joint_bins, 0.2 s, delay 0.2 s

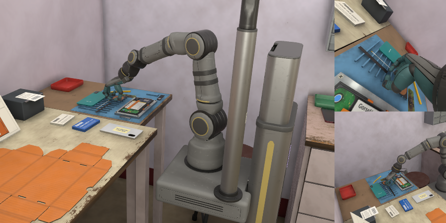R joints 16 4 -4 112 24 30 -34, 493 -111 22, 1 1 -100, 100 -5 1, 5, tips 14 27 91, 15 52 92, 5 36 62. Torso joints 340. Base. Camera -214 1134 581, 32 -86 -39, -93 -36 3

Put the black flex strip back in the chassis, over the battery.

128 128 128 128 128 128 128 15 128 128 128 128 128 128 128 128 128 128 128 128 128
